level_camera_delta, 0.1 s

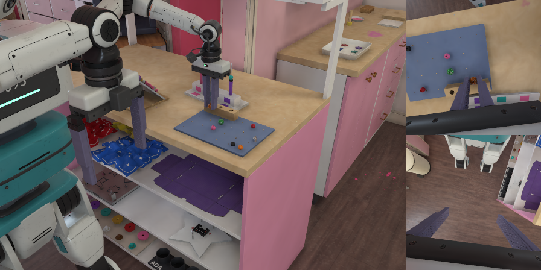R -174 430 613, 0 100 0, 55 0 84, 128. L 21 610 1197, 0 100 0, -78 0 63, 19. Base. Camera 665, -1 52 85, 100 1 0

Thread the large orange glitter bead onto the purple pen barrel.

R500500500 L509458511500488500498
